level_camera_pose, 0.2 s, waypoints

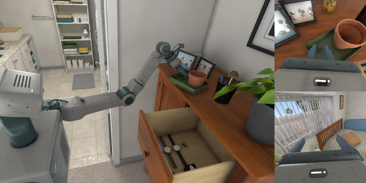R 124 272 -92, 86 7 -51, -51 12 -85, 110. L 313 436 931, 72 70 2, 0 4 -100, 29. Camera 1848, 3 54 84, 100 -5 0
R531568227586507449449512415110 L578609483572570502500504400029

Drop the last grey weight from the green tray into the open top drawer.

L581618483571570503500504400029
